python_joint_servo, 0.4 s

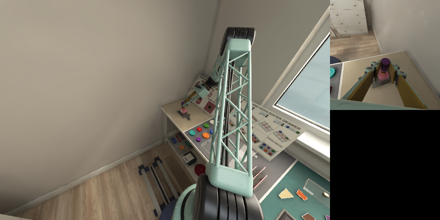R joints 47 59 83 44 68 38, 740 -448 132, 29 65 -71, 92 -40 0, 33. Torso joints 147. Camera 53 168 824, 66 -38 -65, -50 -87 0
arm.servo_j([0.827, 1.027, 1.445, 0.776, 1.184, 0.655])
arm.gripper.move(0.033)
torso.move(0.147)

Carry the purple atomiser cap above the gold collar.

arm.servo_j([0.826, 1.033, 1.443, 0.775, 1.180, 0.658])
arm.gripper.move(0.000)
